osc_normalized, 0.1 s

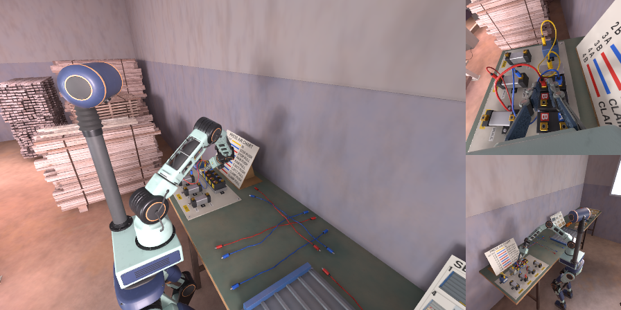R 470 483 117, -15 75 -65, 98 19 -1, 21. Base. Camera -15 -695 818, 45 78 -43, 86 -50 -2

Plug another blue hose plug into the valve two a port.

[-0.004, -0.021, 0.135, -0.076, -0.018, -0.066, 0.69, 0.000, 0.000, 0.000]
